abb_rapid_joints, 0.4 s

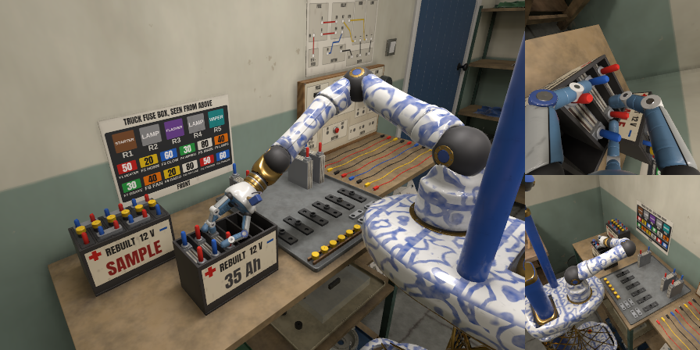R joints 15 71 64 113 45 2 -69, 411 446 187, -2 87 -49, 83 29 48, 51, tips 0 -42 145, 2 1 136, -47 30 146. Torso joints 593. Base. Camera -193 747 666, 71 -55 -45, -63 -78 -4
MoveAbsJ [15.5,70.8,64.2,112.6,45.2,1.6,-69.3], vmax, fine, tool0;
g_MoveTo 50.9;
Set_thumb [0.0,-42.0,145.1];
Set_index [2.2,1.1,135.8];
Set_middle [-47.2,29.8,145.6];
Set_torso [593.3];
Set_base [0.0,0.0,0.0];

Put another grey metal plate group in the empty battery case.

MoveAbsJ [15.8,70.3,64.3,112.9,45.0,1.3,-69.4], vmax, fine, tool0;
g_MoveTo 51.4;
Set_thumb [0.0,-43.0,145.2];
Set_index [3.2,2.1,135.8];
Set_middle [-47.2,29.9,146.5];
Set_base [0.2,-0.1,0.0];
